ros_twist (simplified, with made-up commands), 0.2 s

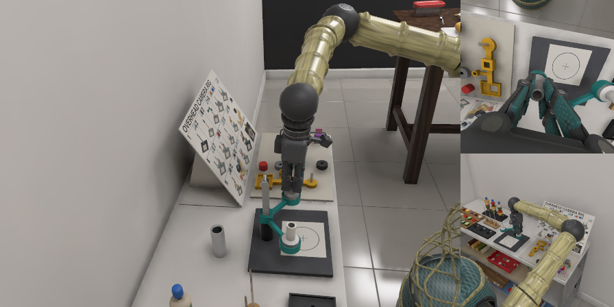R 706 185 915, 5 -2 -100, 15 99 -2, 18. Camera 706 971 1529, 16 -82 -55, -99 -14 -8

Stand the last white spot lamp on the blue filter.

twist: {linear: {x: 0.001, y: 0.000, z: -0.002}, angular: {x: 0.00, y: 0.00, z: 0.00}}
gripper: {position: 0.033}
